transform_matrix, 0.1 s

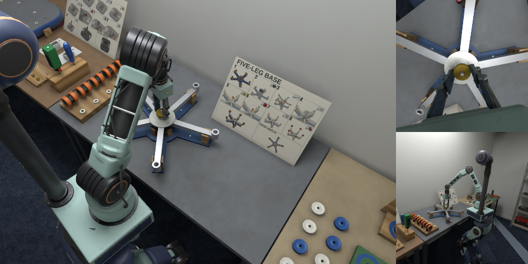R 409 242 123, -1 1 -100, 7 100 1, 46. Base. Camera -67 -431 1091, 43 41 -80, 73 -68 4
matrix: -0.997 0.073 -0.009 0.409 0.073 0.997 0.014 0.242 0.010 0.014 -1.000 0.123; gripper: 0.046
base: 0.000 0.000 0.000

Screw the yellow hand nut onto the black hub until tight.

matrix: -0.851 0.525 -0.002 0.410 0.525 0.851 0.008 0.240 0.006 0.006 -1.000 0.122; gripper: 0.037
